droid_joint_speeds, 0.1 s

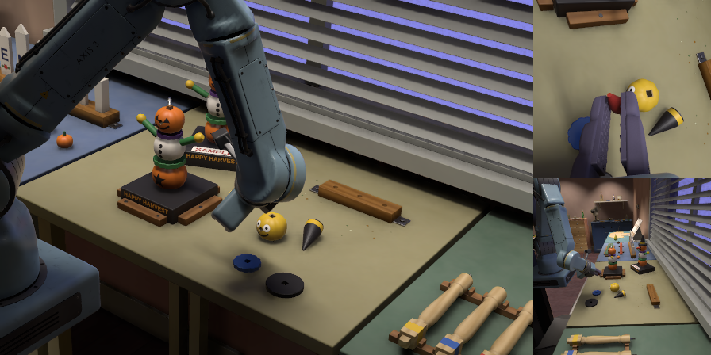R joints 48 36 -3 125 49 69 -40, 418 -204 116, 51 59 -62, 83 -17 53, 11. Torso joints 485. Camera -616 -949 817, 73 50 -46, 58 -81 5

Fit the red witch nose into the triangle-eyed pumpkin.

[0.01, -0.34, 0.36, 0.44, 0.20, -0.26, -1.17, 1.00, 0.000]
